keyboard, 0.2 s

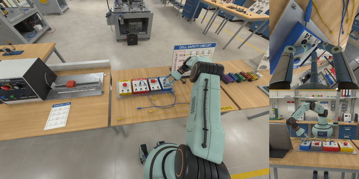R 295 648 523, -57 78 -26, -73 -63 -27, 20, tips 0 -17 144, 16 9 146, -17 10 147. Base. Camera 715, 0 81 58, 100 0 0

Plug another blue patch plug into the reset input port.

> r1 i1 l3 z11 thumb 0 -4 1 index 1 1 0 middle -1 1 0
